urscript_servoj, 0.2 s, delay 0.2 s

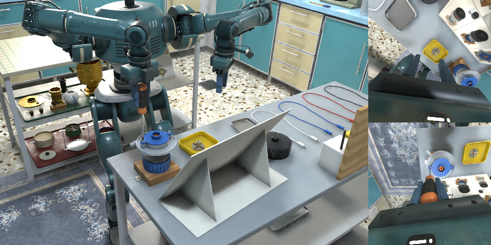R joints 122 25 -111 90 -61 85 36, 473 -104 297, 0 -1 -100, -37 93 -1, 29. L joints 116 56 -104 117 -73 90 -76, 391 224 252, 0 -1 -100, 70 -72 1, 47. Torso joints 398. Base. Camera 1437 -393 822, -78 35 -51, 40 92 2
servoj([2.1356, 0.4434, -1.9393, 1.5654, -1.0715, 1.4916, 0.6227]) # right
rq_move(188) # right
servoj([2.0263, 0.9769, -1.8169, 2.0462, -1.2804, 1.5681, -1.3293]) # left
rq_move(145) # left
set_torso([0.398])
set_base([0.000, 0.000, 0.0000])

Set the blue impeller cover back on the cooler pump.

servoj([2.2207, 0.3974, -2.0762, 1.5590, -0.9657, 1.3957, 1.5264]) # right
rq_move(255) # right
servoj([2.0255, 0.9761, -1.8172, 2.0439, -1.2807, 1.5676, -1.3308]) # left
